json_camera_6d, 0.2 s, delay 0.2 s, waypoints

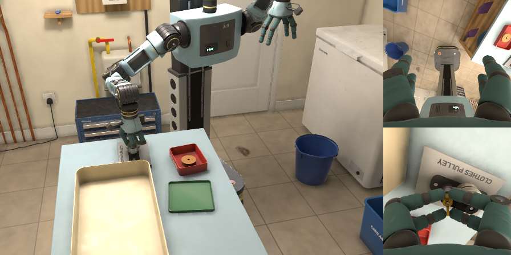R -219 72 1422, 0 85 52, -55 -43 72, 3, tips 19 -10 108, 19 9 109, -19 11 109, -19 -9 108. L 321 -335 1408, 0 86 52, -83 29 -48, 112, tips 19 66 131, 19 -66 131, -19 -66 131, -19 66 131. Base. Camera 859, 0 -86 -52
{"right": {"position": [-0.219, 0.072, 1.422], "rotation": [-0.837, 0.285, -0.467, -0.547, -0.433, 0.716], "gripper": 0.003, "thumb": [0.019, -0.010, 0.108], "index": [0.019, 0.009, 0.109], "middle": [-0.019, 0.011, 0.109], "ring": [-0.019, -0.009, 0.108]}, "left": {"position": [0.321, -0.335, 1.408], "rotation": [0.559, 0.429, -0.710, -0.829, 0.290, -0.478], "gripper": 0.112, "thumb": [0.019, 0.066, 0.131], "index": [0.019, -0.066, 0.131], "middle": [-0.019, -0.066, 0.131], "ring": [-0.019, 0.066, 0.131]}, "base": [0.000, 0.000, 0.000]}

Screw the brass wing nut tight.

{"right": {"position": [-0.219, 0.072, 1.422], "rotation": [-0.241, 0.505, -0.829, -0.970, -0.127, 0.205], "gripper": 0.027, "thumb": [0.019, -0.022, 0.108], "index": [0.019, 0.022, 0.109], "middle": [-0.019, 0.022, 0.109], "ring": [-0.019, -0.022, 0.108]}, "left": {"position": [0.320, -0.335, 1.408], "rotation": [0.559, 0.428, -0.710, -0.829, 0.289, -0.478], "gripper": 0.112, "thumb": [0.019, 0.066, 0.131], "index": [0.019, -0.066, 0.131], "middle": [-0.019, -0.066, 0.131], "ring": [-0.019, 0.066, 0.131]}, "base": [0.000, 0.000, 0.000]}
